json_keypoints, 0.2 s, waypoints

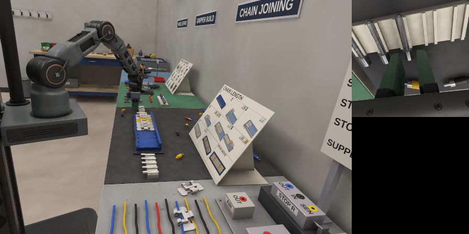R 522 226 33, 0 0 -100, -35 -94 0, 21. Base. Camera 7 -1018 456, 52 79 -33, 85 -52 8
{"arm": {"points": [522.0, 225.7, 153.0, 529.2, 244.6, 33.0, 514.9, 206.5, 33.0]}, "base": [0.0, 0.0, 0.000]}

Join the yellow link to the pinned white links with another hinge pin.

{"arm": {"points": [522.7, 225.1, 145.7, 526.6, 234.4, 25.8, 519.5, 215.7, 25.7]}}
